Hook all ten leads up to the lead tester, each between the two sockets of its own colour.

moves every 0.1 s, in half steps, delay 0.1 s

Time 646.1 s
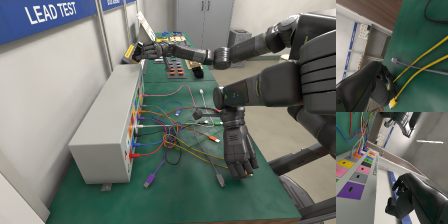C534 R464558438411506455541468415010t517529607i518565608m506544574r490541566l478539559e571575486 L550608330541590486532501595000t517461607i520448607m506457574r490460566l478461559e553520298

L504498499i501507496m500500497r500500497l501499497
L504490499m500500497r500500497l501499497
L503480497m500500497r500500497
L503472497t501494497i501505498m500500497r500500497l500500498
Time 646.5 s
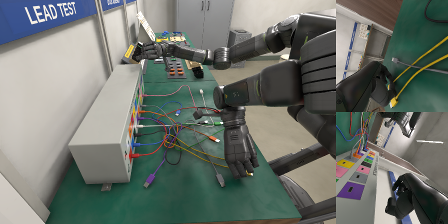C534 R464558438411506455541468415010t517529607i518565608m506544574r490541566l478539559e571575486 L550607330541590486532500595000t517461607i519448607m506457570r491460561l479460555e553520298

L503476497t501496498i501503499m500500497r500500497l500500498
L502486499m500500497r499499498
Ll500499499
Lm500499498r499498499
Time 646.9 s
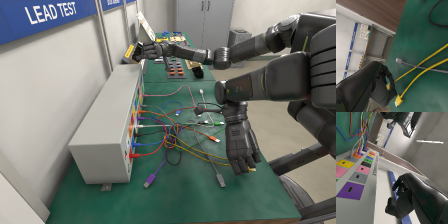C534 R465558438411506455541468415010t517529607i518565608m506544574r490541566l478539559e571575486 L550603330541590486532500595000t517461607i520448608m506457566r490460558l479460553e554517297

Lm500499499
hold
hold
hold
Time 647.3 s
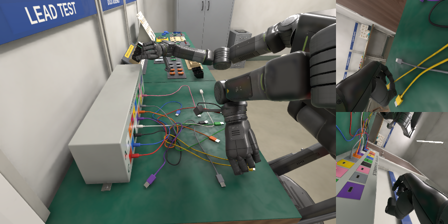C534 R464558438411506455541468415010t517529607i518565608m506544574r490541566l478539559e571575486 L550603330541590486532500595000t518461607i520448608m506456565r490458558l479459552e554517297

hold
hold
hold
hold
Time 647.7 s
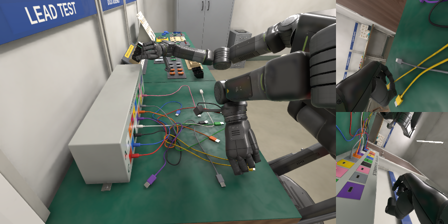C534 R464558438411506455541468415010t517529607i518565608m506544574r490541566l478539559e571575486 L550603330541590486532500595000t518461607i520448608m506456565r490458558l479459552e554517297

hold
hold
hold
hold
